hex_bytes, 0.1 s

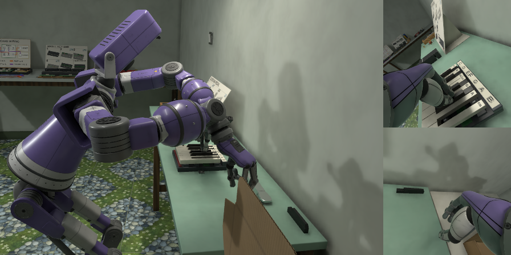R 158 442 827, 0 100 -1, 82 0 -57, 27, tips 15 26 125, 24 68 126, 6 68 125, -10 40 66. L 80 514 1275, 0 100 1, 17 1 -99, 0, tips 15 -42 125, 24 -52 126, 6 -52 126, -10 -40 66. Base. Camera 1415, 1 32 95, 100 -5 0

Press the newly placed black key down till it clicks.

800800800800800800B788008008008008008008008008008008008008048088117FE80F7F7FFF8067C97EF7FB81F7F67FA8217F48008007EC800800800
